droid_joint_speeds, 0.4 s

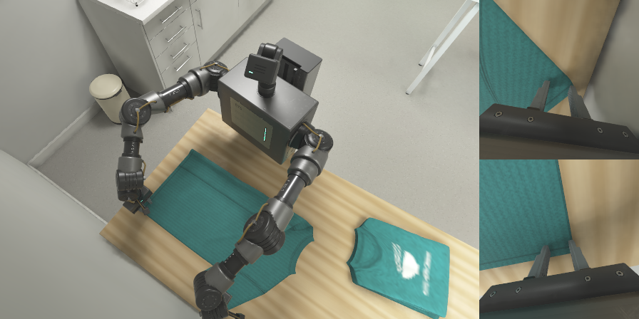R joints 104 8 -126 66 -63 26 -127, 638 -163 800, 0 0 -100, 99 13 0, 37. L joints 98 13 -138 35 -67 42 35, 695 349 801, 0 0 -100, 99 13 0, 36. Torso joints 599. Base. Camera 616 393 1937, -33 -32 -89, -67 74 -1

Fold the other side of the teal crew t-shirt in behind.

[-0.01, 0.00, -0.01, -0.01, 0.01, 0.00, 0.00, 0.66, -0.01, -0.01, -0.01, -0.01, 0.02, 0.01, 0.01, 0.67, 0.000, 0.000, 0.000, 0.000]
